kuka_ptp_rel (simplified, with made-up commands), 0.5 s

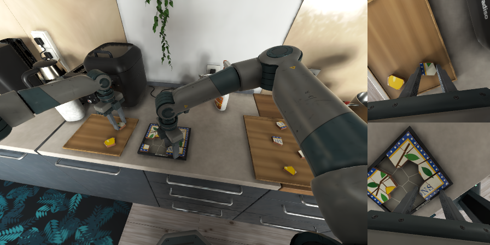R joints 95 14 -109 110 -92 72 -22, 499 10 33, 0 0 -100, -89 -46 0, 64. L joints 82 39 -90 83 85 -84 104, 690 276 30, 0 0 -100, 86 -50 0, 45. Torso joints 760. Base. Head -6 46. Camera 137 -7 586, 69 -7 -72, -10 -99 0

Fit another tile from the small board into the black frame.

R: PTP_REL {A1 3.08, A2 5.33, A3 1.25, A4 5.77, A5 1.96, A6 1.51, A7 -0.79}
R: GRIP(58.4)
L: PTP_REL {A1 2.42, A2 0.10, A3 1.07, A4 4.49, A5 1.15, A6 -3.32, A7 -4.25}
L: GRIP(34.7)
